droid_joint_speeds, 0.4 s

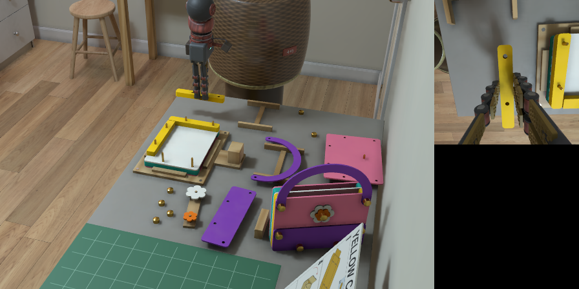R joints 61 19 46 97 0 19 79, 256 -399 99, -1 2 -100, 65 -76 -2, 23. Torso joints 357. Base. Camera 1582 -1210 973, -69 45 -57, 55 84 0

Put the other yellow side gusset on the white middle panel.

[-0.10, 0.32, -0.27, -0.49, -0.01, 0.43, 0.10, 0.84, 0.000, 0.000, 0.000, 0.000]
